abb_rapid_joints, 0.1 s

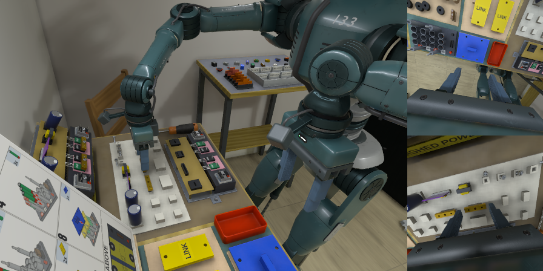R joints 86 17 -109 70 -87 69 -127, 534 -85 45, 0 0 -100, 1 -100 0, 60. L joints 95 73 -87 132 -83 95 -121, 329 274 216, 0 0 -100, 0 -100 0, 62. Torso joints 430. Base. Camera 609 520 534, -32 -76 -56, -94 35 6
T_ROB_R: MoveAbsJ [86.0,16.7,-109.3,70.4,-86.6,69.5,-126.7], vmax, fine, tool0;
T_ROB_R: g_MoveTo 60.3;
T_ROB_L: MoveAbsJ [95.1,73.1,-86.8,131.7,-83.4,95.1,-120.8], vmax, fine, tool0;
T_ROB_L: g_MoveTo 62.3;
Set_torso [429.6];
Set_base [0.0,0.0,0.0];

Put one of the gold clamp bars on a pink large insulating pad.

T_ROB_R: MoveAbsJ [85.7,16.6,-109.4,70.1,-86.7,69.2,-126.3], vmax, fine, tool0;
Set_base [-0.2,-0.1,0.0];
